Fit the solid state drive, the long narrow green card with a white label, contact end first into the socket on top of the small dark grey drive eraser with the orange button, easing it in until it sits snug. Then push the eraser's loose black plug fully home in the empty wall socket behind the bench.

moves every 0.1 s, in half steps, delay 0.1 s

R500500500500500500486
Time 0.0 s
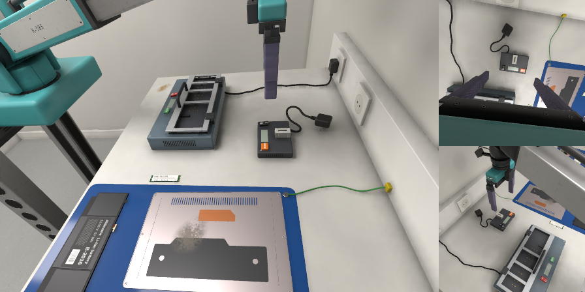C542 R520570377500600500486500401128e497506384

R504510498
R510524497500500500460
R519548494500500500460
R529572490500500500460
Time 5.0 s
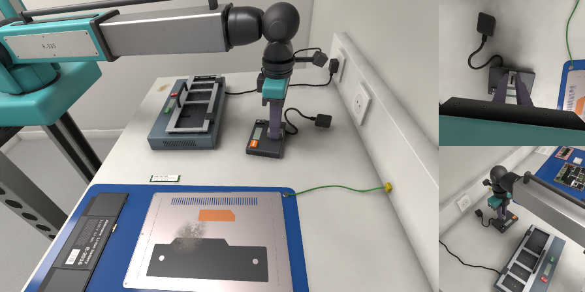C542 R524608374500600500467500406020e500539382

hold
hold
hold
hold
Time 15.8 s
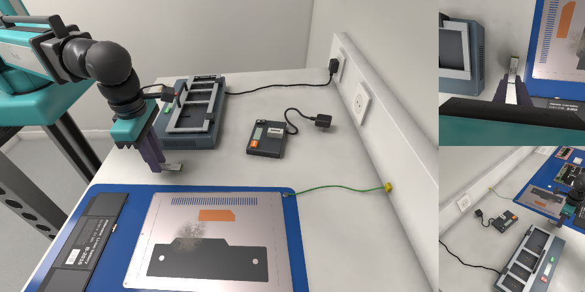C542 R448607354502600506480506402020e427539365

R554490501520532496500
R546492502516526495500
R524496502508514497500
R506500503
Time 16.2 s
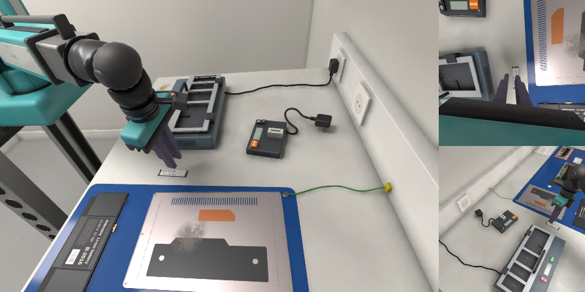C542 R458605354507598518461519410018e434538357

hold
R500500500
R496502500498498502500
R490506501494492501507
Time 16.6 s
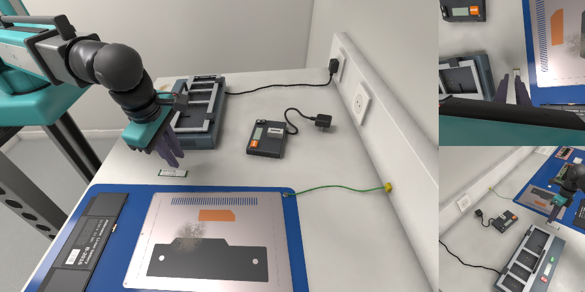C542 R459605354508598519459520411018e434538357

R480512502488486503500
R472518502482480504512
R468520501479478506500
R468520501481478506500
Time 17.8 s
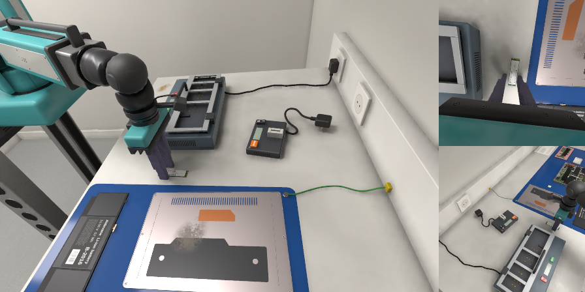C542 R450615355500600500480500402030e429545369

hold
R500500498500498500500
R500498496500496500488
R500496496
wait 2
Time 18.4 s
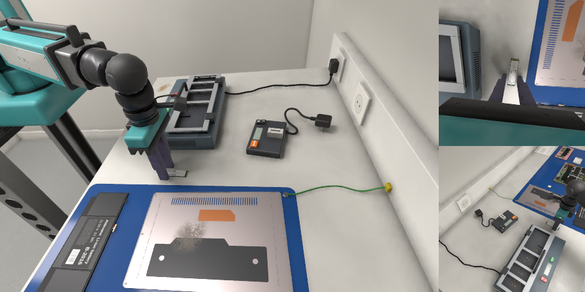C542 R450615354500600500482500402021e430545369

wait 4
R500502500500500500508
hold
hold
hold
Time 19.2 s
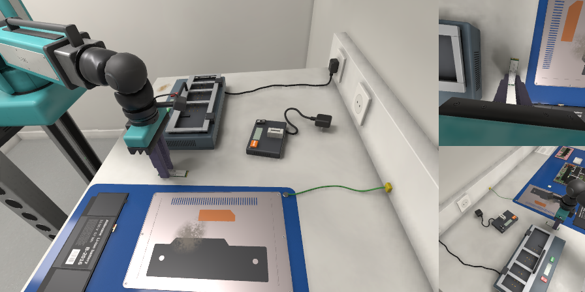C542 R450615354500600500482500402018e429545369

hold
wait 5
R500502500500500500492
hold
hold
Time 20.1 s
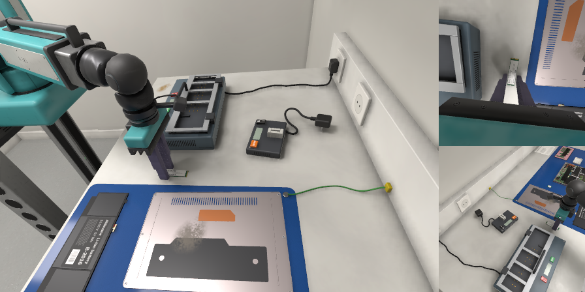C542 R450615354500600500482500402026e429545369

hold
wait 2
R500498500500500500495
hold
hold
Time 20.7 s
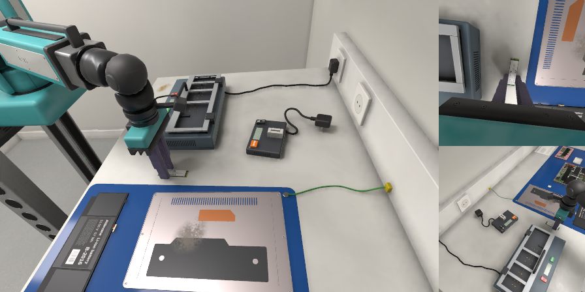C542 R450615354500600500482500402021e429545369

hold
R500500500500500500510
R500500500500500500505
hold
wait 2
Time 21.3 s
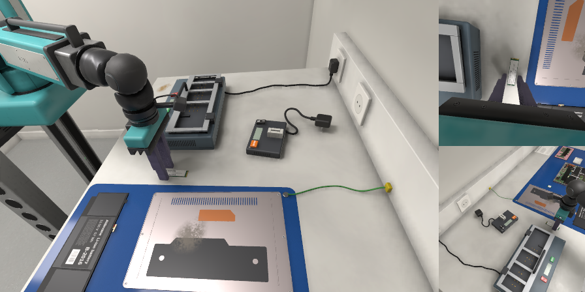C542 R450615354500600500482500402031e429545369

hold
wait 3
R500498500
hold
hold
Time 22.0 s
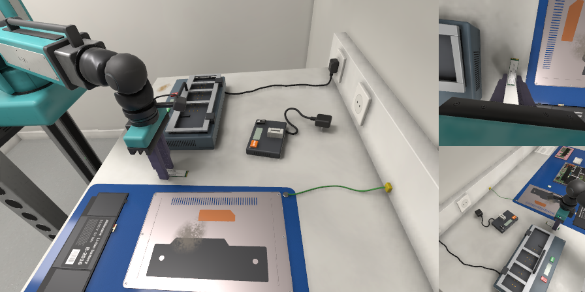C542 R450615354500600500482500402026e429545369

hold
hold
hold
R500502500
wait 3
R500498500
hold
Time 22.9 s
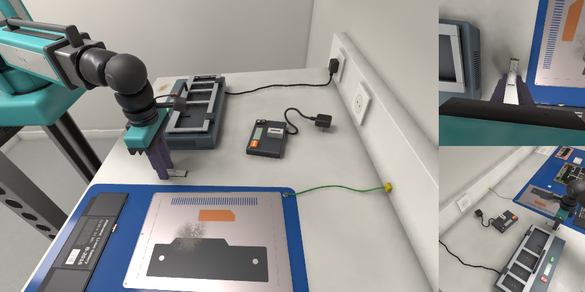C542 R450615354500600500482500402026e429545369

hold
hold
R502500500500500500492
hold
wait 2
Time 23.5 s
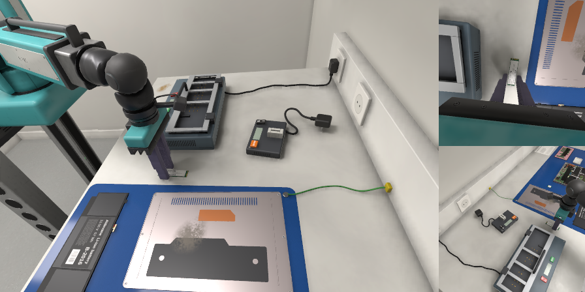C542 R450615354500600500482500402020e429545369

R500502500500500500497
hold
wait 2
R500500498500500500508
hold
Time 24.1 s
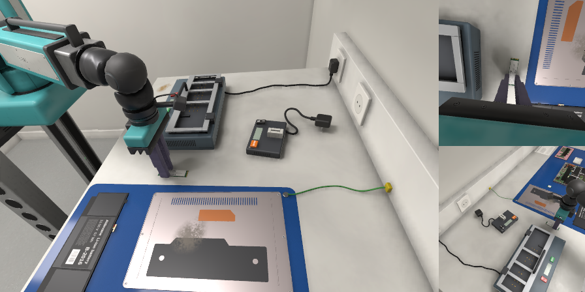C542 R450615354500600500482500402016e429545369

hold
hold
hold
R500502500
hold
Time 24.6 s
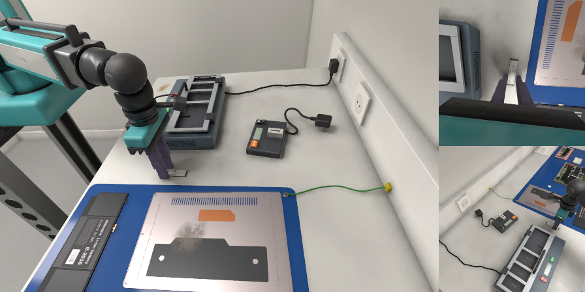C542 R450615354500600500482500402024e429545368

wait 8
R500498500500500500494
hold
R500500500
hold
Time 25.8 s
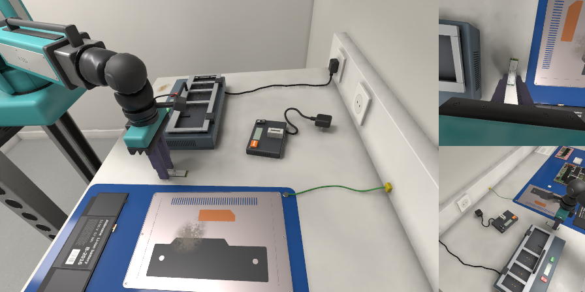C542 R450615354500600500482500402024e429545368

hold
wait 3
R500502500500500500508
hold
hold
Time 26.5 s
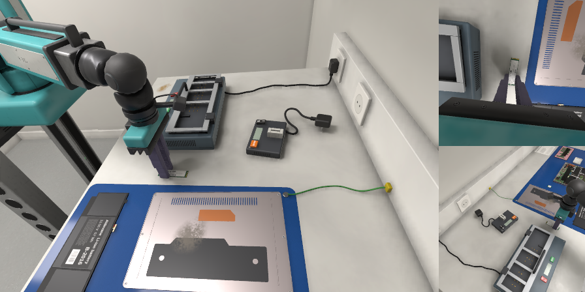C542 R450615354500600500482500402018e429545368

hold
hold
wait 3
R502500498500500500492
hold
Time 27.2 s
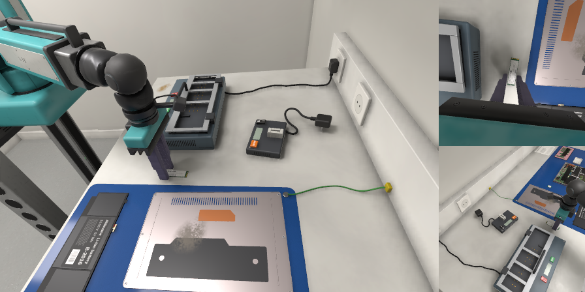C542 R450615354500600500482500402026e429545368

R500500500
hold
hold
hold
hold
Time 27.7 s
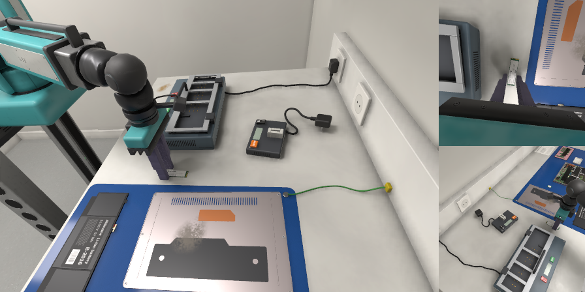C542 R450615354500600500482500402026e429545368

hold
hold
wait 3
R500496500
R500488500
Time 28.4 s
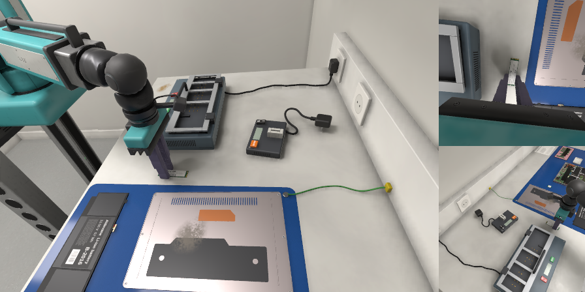C542 R450615354500600500482500402019e429545368

R500476500
R500472500
R500480500
hold
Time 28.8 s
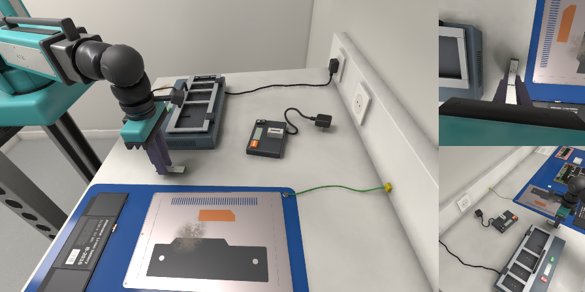C542 R450610354500600500482500402019e429542368

hold
hold
R508498499502504498500
R518494500506510499500
R532490501510518497500
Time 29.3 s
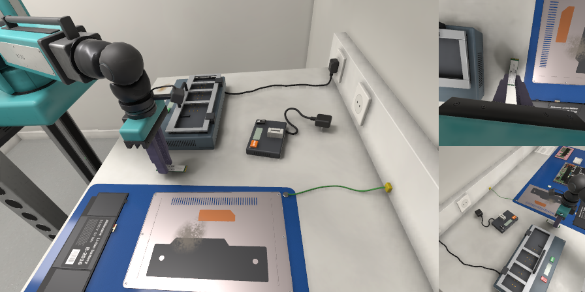C542 R451610354501600501480501402019e430541368

R544488500514524495500
R550486500517528493500
R554484501519530494500
R558482503519532492500
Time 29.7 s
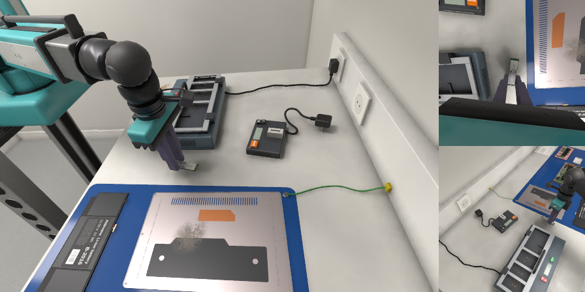C542 R460607354505599511463512408019e435539362

R560482503519532492500
R558484505519532494500
R558486507521532494500
R558488507521530494500
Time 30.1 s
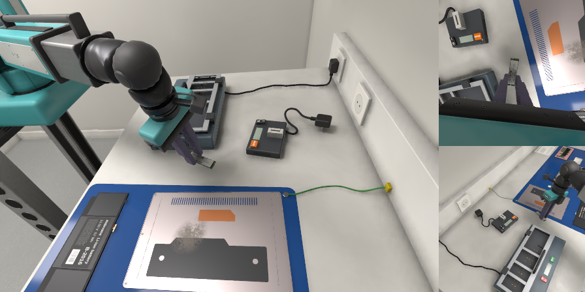C542 R472604355514596523443526422019e442538355

R555488509521530494500
R555488511521530494500
R553488511520530496500
R551488512522528498500
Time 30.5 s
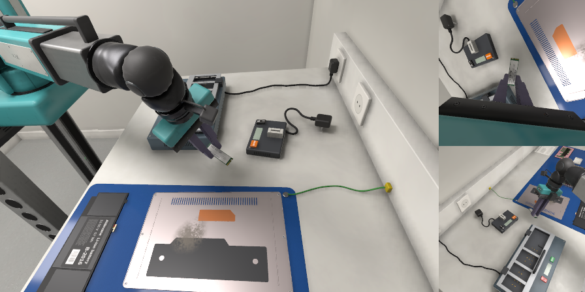C542 R484601357524592533429539441019e447538350

R549488514526528498500
R545488514528526500500
R543486514528524502500
R539484515530520505500
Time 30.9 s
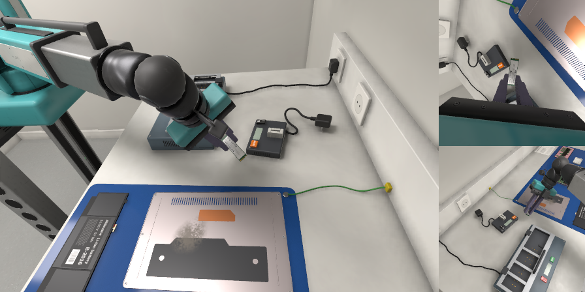C542 R494599360531584544420548464019e452540345

R537482517532518507500
R533480517531516509500
R531478517533514511500
R529476517533510511500
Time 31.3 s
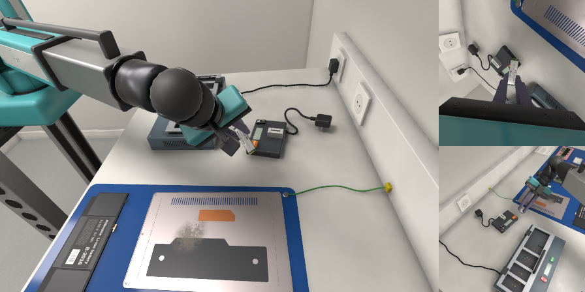C542 R502595363533575558414549486019e458542339

R527476514533508511500
R525476514535508513500
R523476514535506513500
R523478514535504513500
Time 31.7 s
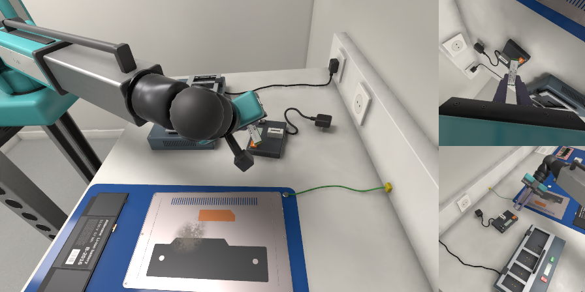C542 R507590366531561573409542503019e465546332

R525478514535504513500
R525480516535506513500
R527482516535506513500
R527484514535506513500
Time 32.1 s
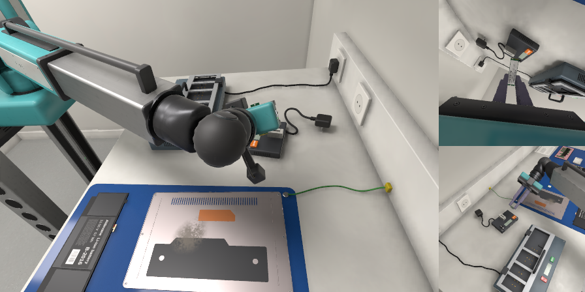C542 R512585369528544585406530516019e472552326

R529488515533506511500
R529492515533508513500
R531494515535508513500
R531498513533508513500
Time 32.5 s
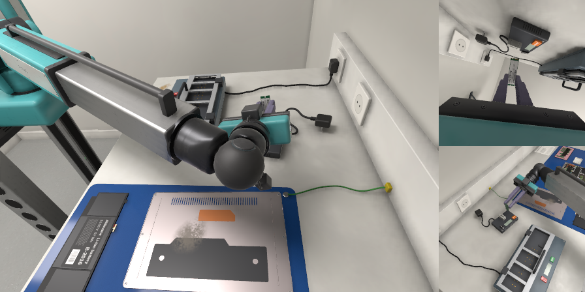C542 R518583373529525592405516526019e478562323

R529502511531508513500
R523510508525508510500
R516518505518506506500
R508524503510502503500
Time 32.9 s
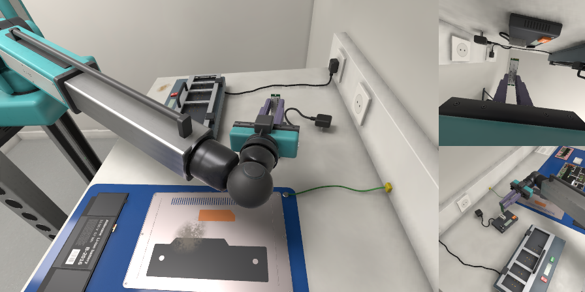C542 R524584375533508594406502533019e481573324

R504526502
R502520500
R500512500
hold
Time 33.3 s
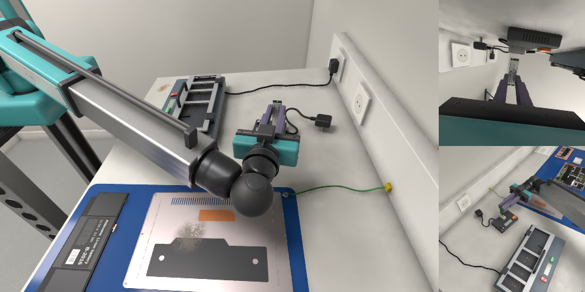C542 R525589375533506594406500533019e482580324

hold
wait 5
R500504500
R500506500
R500512500
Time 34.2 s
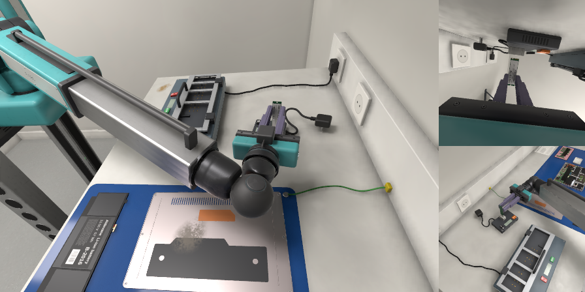C542 R524589375533506594406500533019e482580324

R500514500
R500516502
R502514502
R502512502
